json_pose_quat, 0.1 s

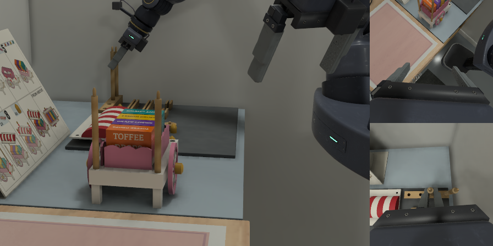R 633 -567 140, 57 -6 -82, -11 -99 0, 11. L 357 403 315, 22 -41 -89, -88 -47 0, 110. Base. Camera 546 1111 444, -7 -96 -28, -100 7 2
{"right": {"position": [0.633, -0.567, 0.140], "rotation": [0.015, 0.953, -0.052, 0.299], "gripper": 0.011}, "left": {"position": [0.357, 0.403, 0.315], "rotation": [0.123, 0.833, -0.499, 0.205], "gripper": 0.110}, "base": [0.000, 0.000, 0.000]}

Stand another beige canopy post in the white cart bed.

{"right": {"position": [0.633, -0.566, 0.164], "rotation": [0.015, 0.953, -0.049, 0.299], "gripper": 0.000}}
